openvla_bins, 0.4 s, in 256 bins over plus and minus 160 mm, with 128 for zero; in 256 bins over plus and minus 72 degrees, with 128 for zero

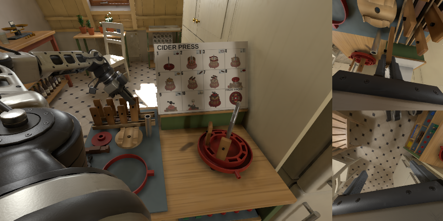R 433 151 -18, 0 80 60, -62 -47 63, 110. L -143 -41 669, 56 65 51, -4 -60 80, 11. Base. Head 52 37. Camera 539, 0 -80 -60

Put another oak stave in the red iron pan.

128 128 128 128 128 128 255 152 155 66 129 162 157 0 128 128 128 128 128
